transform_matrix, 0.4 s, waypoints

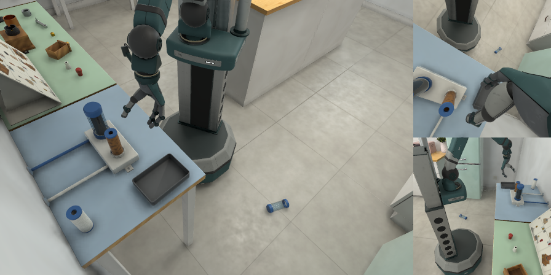R 583 15 996, 55 -41 -73, -47 57 -67, 75, tips 15 5 125, 21 96 126, 4 95 125. Base. Camera 1016 343 1566, -60 -15 -78, -32 95 6
matrix: -0.695 -0.468 0.547 0.583 -0.709 0.572 -0.412 0.015 -0.120 -0.674 -0.729 0.996; gripper: 0.075; thumb: 0.015 0.005 0.125; index: 0.021 0.096 0.126; middle: 0.004 0.095 0.125
base: 0.000 0.000 0.000

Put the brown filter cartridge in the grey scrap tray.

matrix: -0.890 0.235 0.390 0.595 -0.042 0.810 -0.585 -0.007 -0.454 -0.537 -0.711 0.987; gripper: 0.070; thumb: 0.015 0.006 0.125; index: 0.021 0.091 0.125; middle: 0.004 0.090 0.125
